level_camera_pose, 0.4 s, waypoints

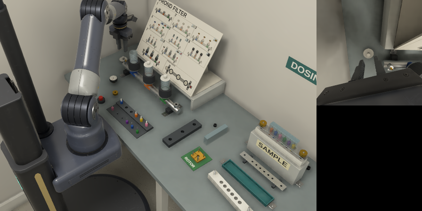R -187 1012 1435, 1 100 -1, 83 -1 -56, 30. Base. Camera 1892, 0 70 71, 100 1 0
R453753609501600499583499444030 B500500500

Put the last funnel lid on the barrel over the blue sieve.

R453767609501600500585499447030
